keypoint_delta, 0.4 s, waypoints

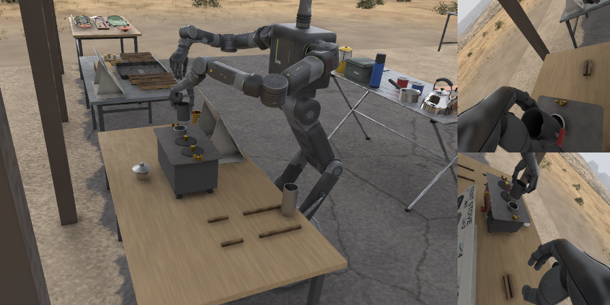R -214 541 1895, 0 100 0, -37 0 -93, 34, tips 15 22 124, 24 71 125, 6 72 125, -10 40 66, -21 39 60. L -169 571 1531, 0 100 1, 92 0 -38, 48, tips 15 -12 125, 24 -74 126, 6 -75 125, -10 -43 55, -22 -42 51. Base. Camera 883, 2 45 89, 100 -4 0

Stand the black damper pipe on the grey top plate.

R501500500498499495501499503t500500500i500500500m500500500r500500500l500500500 L484505510485500507510499492t503467493i498518496m499515496r500500500l500500500 B500500500
